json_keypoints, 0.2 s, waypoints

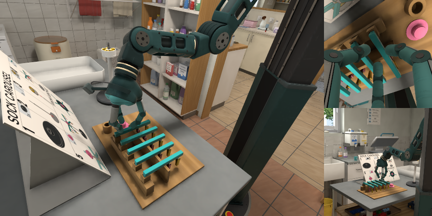R 484 291 102, 1 0 -100, -34 -94 0, 29, tips 0 -23 153, 20 11 152, -20 11 152. Base. Camera 378 701 449, -1 -83 -56, -99 -5 9
{"arm": {"points": [482.9, 291.0, 221.7, 492.2, 314.1, 101.8, 475.2, 267.9, 101.7], "thumb": [0.0, -23.5, 152.7], "index": [19.5, 11.3, 152.4], "middle": [-19.7, 11.4, 152.4]}, "base": [0.0, 0.0, 0.000]}

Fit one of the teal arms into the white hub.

{"arm": {"points": [483.9, 291.1, 213.7, 491.9, 314.4, 93.6, 475.3, 267.7, 93.7], "thumb": [0.0, -23.4, 152.0], "index": [19.7, 11.6, 152.6], "middle": [-19.9, 11.7, 152.5]}, "base": [-0.2, 0.0, 0.000]}
